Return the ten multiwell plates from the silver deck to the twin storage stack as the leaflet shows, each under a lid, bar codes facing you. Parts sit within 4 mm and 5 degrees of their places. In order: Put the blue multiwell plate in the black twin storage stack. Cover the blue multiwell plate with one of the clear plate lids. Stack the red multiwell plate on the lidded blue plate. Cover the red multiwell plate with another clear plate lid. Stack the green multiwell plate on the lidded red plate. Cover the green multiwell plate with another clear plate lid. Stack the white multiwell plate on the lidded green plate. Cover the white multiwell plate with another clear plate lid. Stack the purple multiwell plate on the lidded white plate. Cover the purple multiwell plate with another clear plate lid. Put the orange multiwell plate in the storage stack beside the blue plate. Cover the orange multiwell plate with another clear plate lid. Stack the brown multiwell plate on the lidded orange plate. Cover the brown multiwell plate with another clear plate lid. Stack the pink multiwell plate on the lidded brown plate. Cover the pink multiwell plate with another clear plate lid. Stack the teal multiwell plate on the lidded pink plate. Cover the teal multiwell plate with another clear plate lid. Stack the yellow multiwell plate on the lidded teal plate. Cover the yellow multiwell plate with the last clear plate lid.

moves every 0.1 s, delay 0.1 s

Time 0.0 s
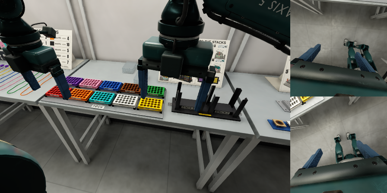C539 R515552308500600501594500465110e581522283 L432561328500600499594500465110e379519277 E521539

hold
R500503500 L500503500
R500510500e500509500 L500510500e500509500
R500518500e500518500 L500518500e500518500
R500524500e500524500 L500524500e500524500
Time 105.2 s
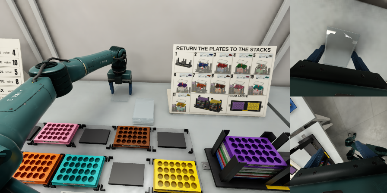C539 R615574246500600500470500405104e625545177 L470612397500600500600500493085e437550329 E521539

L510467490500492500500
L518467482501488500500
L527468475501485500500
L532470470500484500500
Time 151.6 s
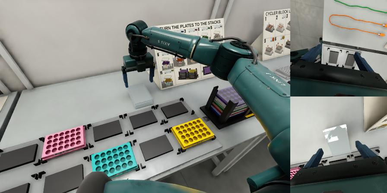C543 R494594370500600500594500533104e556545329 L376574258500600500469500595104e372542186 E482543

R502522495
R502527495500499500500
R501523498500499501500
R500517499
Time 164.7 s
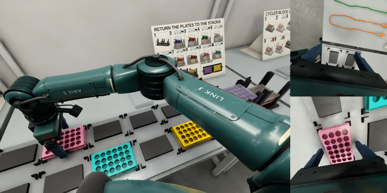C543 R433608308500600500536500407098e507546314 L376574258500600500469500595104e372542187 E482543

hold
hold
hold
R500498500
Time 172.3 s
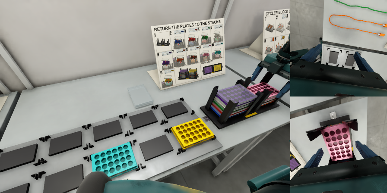C543 R625589359500600501538501408104e623541285 L376574258500600500469500595104e372542187 E482543

R464467503500484500500
R454473504499482500500
R448481505499482500500
R446489505500482500500
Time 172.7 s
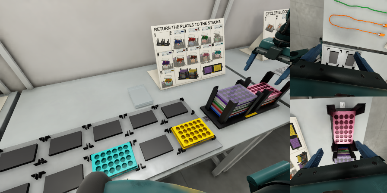C543 R611577361500600500556500417104e621540289 L376574258500600500469500595104e372542187 E482543

R445494504500483500500
R445498504500483501500e487497518
R444501504500482501500e485497520
R444504504500482500500e482498523
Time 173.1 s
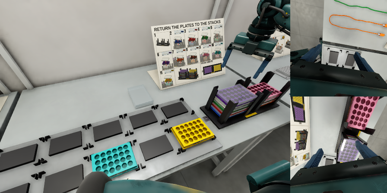C543 R588574362500600501576500435104e616540296 L376574258500600500469500595104e372542186 E482543

R444507505500482500500e479500525
R445509505500483501500e477500525
R446511504500483501500
R446511504500482500500
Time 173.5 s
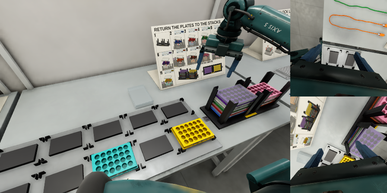C543 R562577365500600500591500459104e606540309 L376574258500600500469500595104e372542186 E482543

R446512504500482500500
R446514504500483500500
R447515504500483501500
R447515504500482501500
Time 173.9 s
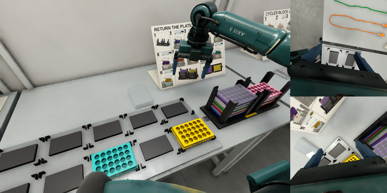C543 R539582366500600500599500484104e592542319 L376574258500600500469500595104e372542186 E482543

R447516504500482500500
R446517504501482500500
R447517504501483500500
R449516504500483500500
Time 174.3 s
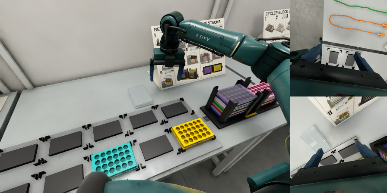C543 R519588368500600500600500507104e579544324 L376574258500600500469500595104e372542186 E482543

R452514504500484500500
R460512503501487501500
R472509502501491501500
R483505502500494500500
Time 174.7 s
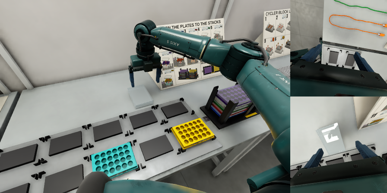C543 R500595370500600500595500530104e562546328 L376574258500600500469500595104e373542186 E482543

R490502501500497500500
R494501500
hold
hold
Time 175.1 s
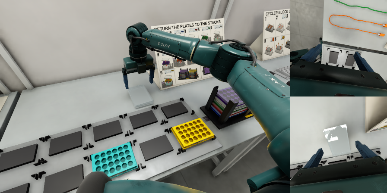C543 R494596370500600500594500535104e556546329 L376574258500600500469500595104e372542186 E482543

hold
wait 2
R501511498500499500500
R502522495500498500500
R502527495
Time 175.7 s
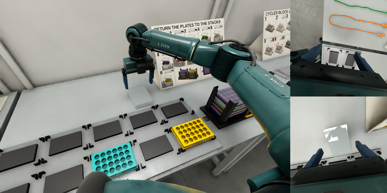C543 R494598370500600500594500535104e556547329 L376574258500600500469500595104e372542187 E482543

R501524497500499500500
R501518498
R500511500
R500505500
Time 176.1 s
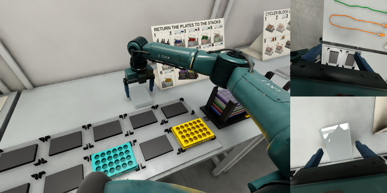C543 R495607368500600500593500537104e558552328 L376574258500600500469500595104e372542186 E482543

R500502500
hold
hold
R500500500500500500472
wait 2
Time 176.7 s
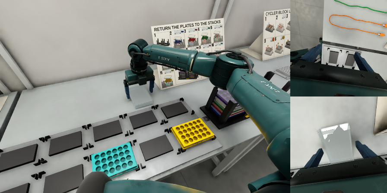C543 R495609368500600500593500537104e558552328 L376574258500600500469500595104e372542186 E482543

hold
hold
hold
hold
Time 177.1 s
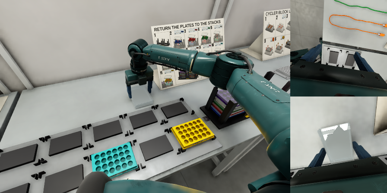C543 R495609368500600500593500537085e558552328 L376574258500600500469500595104e372542186 E482543

hold
R500498500
R500488500
R501476500500501500500
R506467500500505500500
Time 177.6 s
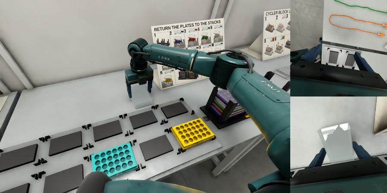C543 R495607368500600500593500537085e558551328 L376574258500600500469500595104e372542186 E482543

R512463499500510500500
R522460499500515500500
R530459498500517500500
R540465497499518500500
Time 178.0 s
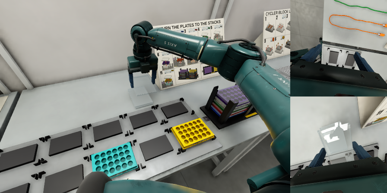C543 R502590368500600501598500521085e566543328 L376574258500600500469500595104e373542186 E482543

R548474497499518500500
R553483497499518500500
R555488497500518500500
R555492496500518500500
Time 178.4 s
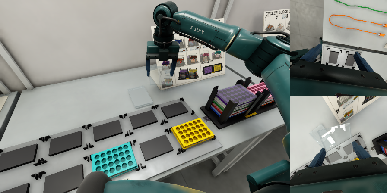C543 R519580367499600500600501498085e579540324 L376574258500600500469500595104e372542186 E482543

R556495496499518499500e541496478
R556497496499518499500
R556498497500518500500
R556499497500517500500
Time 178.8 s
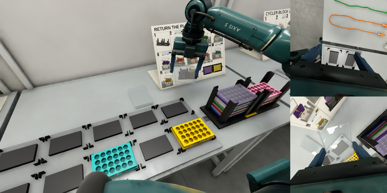C543 R543577365500600500596500472085e596539316 L376574258500600500469500595104e372542186 E482543

R556500497500517500500
R556500496499518499500
R556500496500518499500
R556500497500518500500
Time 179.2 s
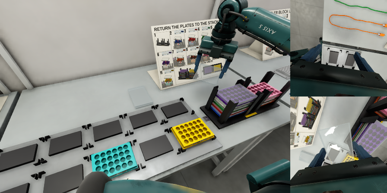C543 R569577363500600500584500445085e612540302 L376574258500600500469500595104e372542187 E482543

R556500497500518500500
R556500496500518500500
R556500496500518499500
R557500497500518499500
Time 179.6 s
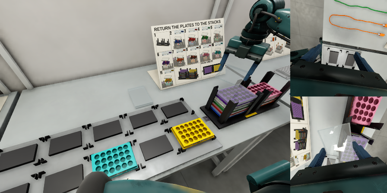C543 R593577361499600500566501425085e619540292 L376574258500600500469500595104e372542186 E482543

R556500497500518500500
R553500496500517500500
R548500496500515499500
R536500498500511499500
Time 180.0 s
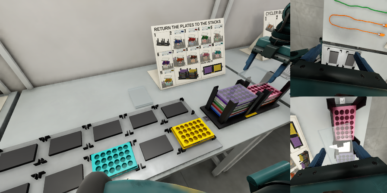C543 R613577360499600500548501412085e622540288 L376574258500600500469500595104e372542187 E482543

R524500499500507499500
R514500499500504499500
R508500499500502500500
R504500500
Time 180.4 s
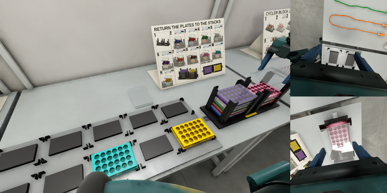C543 R625577359500600500536500407085e622540287 L376574258500600500469500595104e372542186 E482543

hold
hold
hold
hold
R500506500
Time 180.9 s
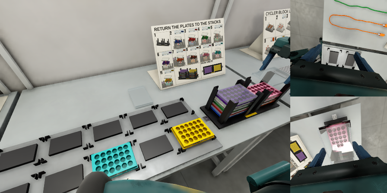C543 R626577359500600500536500407085e622540287 L376574258500600500469500595104e372542187 E482543

R500512500500501500500
R501514499
R500515500
R500521500
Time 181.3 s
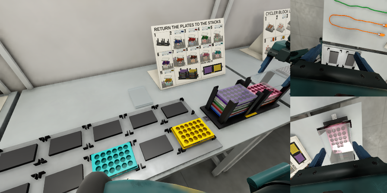C543 R626581359500600500535500406085e623541286 L376574258500600500469500595104e372542186 E482543

R500526500
R501526499
R501522499
R500515500
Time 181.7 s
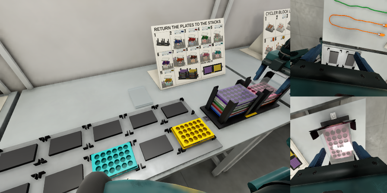C543 R626591359500600500535500406085e623542285 L376574258500600500469500595104e372542187 E482543

R500509500
R500505500
hold
hold
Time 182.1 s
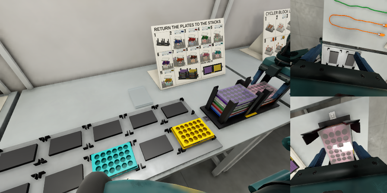C543 R626596359500600500535500406085e623542285 L376574258500600500469500595104e372542187 E482543

R500500500500500500519
hold
hold
hold
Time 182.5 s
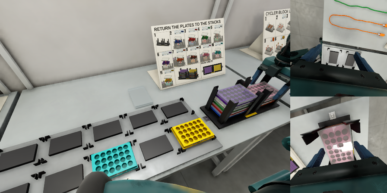C543 R626596359500600500535500406098e623542285 L376574258500600500469500595104e372542187 E482543

hold
hold
R500498500
R499488500
R497476499
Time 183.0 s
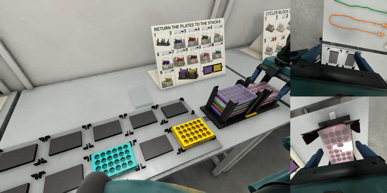C543 R626595359500600500535500406104e623542285 L376574258500600500469500595104e372542187 E482543

R489463496
R479457491
R466463486
R457474481
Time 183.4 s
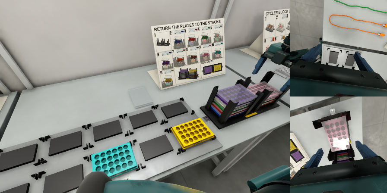C543 R620580357500600501535501406104e624541284 L376574258500600500469500595104e372542187 E482543

R452485478
R449492477
R447497477
R447500477
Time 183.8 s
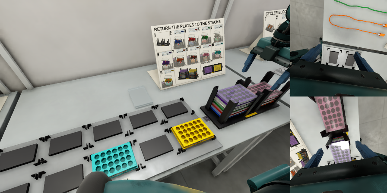C543 R597573346501600501535501406104e625540281 L376574258500600500469500595104e372542187 E482543

R447501476
R447501476499499501500
R447503477
R447505477e492497517 Le499500500
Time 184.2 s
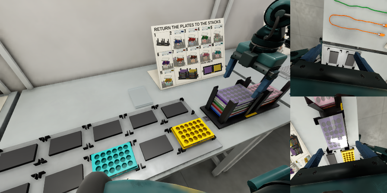C543 R575574337501600501536501407104e624540284 L376574258500600500469500595104e372542187 E482543

R447506477e489496521
R447506476e486497525 Le499499499
R448509476e482500528
R448509477e478499531
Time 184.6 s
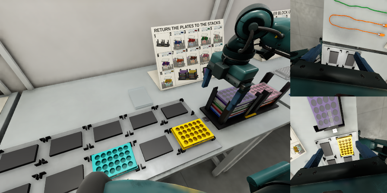C543 R556577328501600501536501407104e620540291 L376575258500600500469500595104e372543187 E482543

R448510477
R448510477
R449512477
R449513477
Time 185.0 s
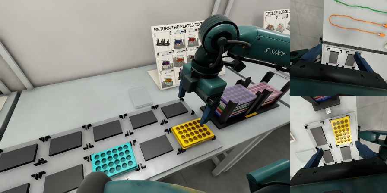C543 R534581318501600501536501407104e608539306 L376574258500600500469500595104e372543187 E482543

R449513477499500500500e452502535
R449513477e448499531
R450513477e445502527 Le499500499
R450513477e443506523
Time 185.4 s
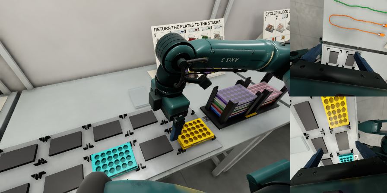C543 R513586309501600500536500407104e588539321 L376574258500600500469500595104e372542187 E482543

R449512478e441505517
R450514478
R452513479
R457512480
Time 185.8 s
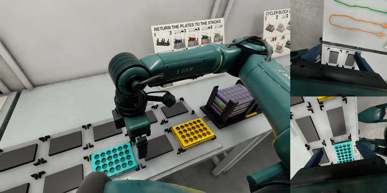C543 R491591300501600500536500407104e563542328 L376574258500600500469500595104e372542187 E482543

R467509485
R478506491
R487503495
R493502496
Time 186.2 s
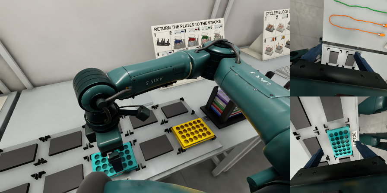C543 R479595294501600500536500407104e545544328 L376574258500600500469500595104e372542187 E482543

R497501499
R499500500
hold
hold
hold
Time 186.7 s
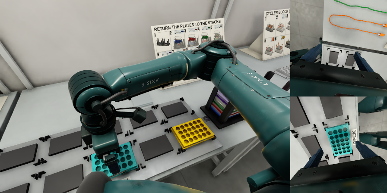C543 R477595293500600500536500407104e543544328 L376574258500600500469500595104e372542187 E482543

R499511498
R499522495
R499527495
R500524497
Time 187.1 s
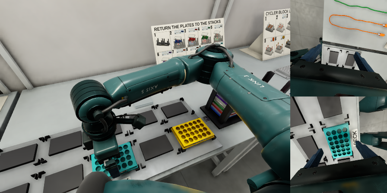C543 R477601292500600500536500407104e543547328 L376574258500600500469500595104e372542187 E482543

R500518499
R500511500
R500505500
hold
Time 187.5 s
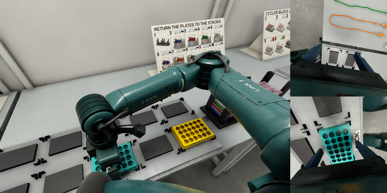C543 R477608292500600500536500407104e542551328 L376574258500600500469500595104e372542187 E482543

R500500500501501500500
hold
R500500500500500500500
hold
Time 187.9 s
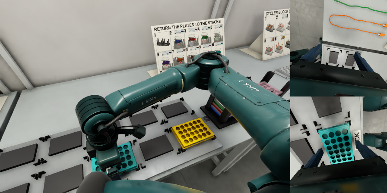C543 R477608292500600500535500406104e542551328 L376574258500600500469500595104e372542187 E482543

hold
R500500500500500500466
hold
hold
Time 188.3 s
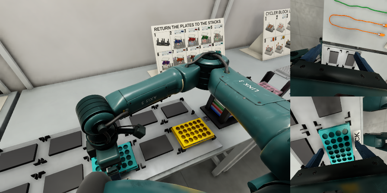C543 R477608292500600500535500406095e542551328 L376574258500600500469500595104e372542187 E482543

hold
hold
hold
R500498500
R500488500
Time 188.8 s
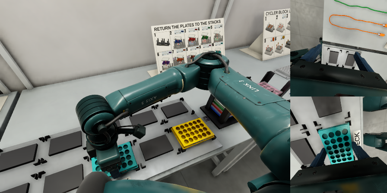C543 R477608292500600500535500406080e542551328 L376574258500600500469500595104e372542187 E482543

R503477502
R516470508
R530468514
R542473519
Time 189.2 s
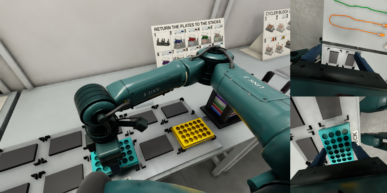C543 R480600293500600500535500406080e546547328 L376574258500600500469500595104e373542187 E482543

R547481521
R549486523
R549486523
R550486523
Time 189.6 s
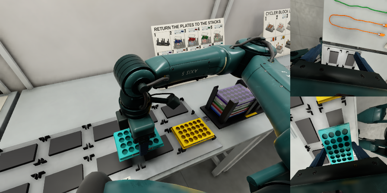C543 R501590303500600500536501407080e575542326 L376574258500600500469500595104e372542187 E482543

R550486522e559493477
R549486523500500500500e556493472 Le499497499
R549486523e552495468
R549487523e546497466
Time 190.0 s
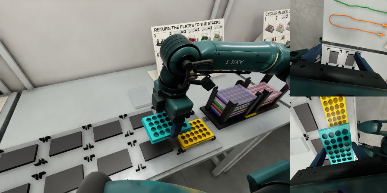C543 R519585311500600501536501407080e593540318 L376575258500600500469500595104e372542186 E482543

R549486523
R550487523
R550488523
R550490523
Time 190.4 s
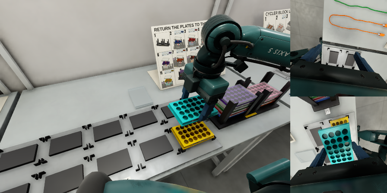C543 R540579320500600500536500407080e611539303 L376574258500600500469500595104e372542186 E482543

R550491523
R551493523
R550494523
R551496523
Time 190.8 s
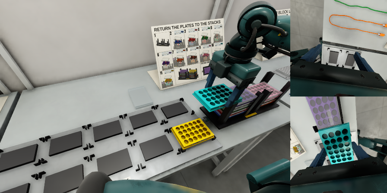C543 R561576330500600500536500407080e621540289 L376574258500600500469500595104e372542186 E482543

R551497524
R551498524
R550499523
R550501523
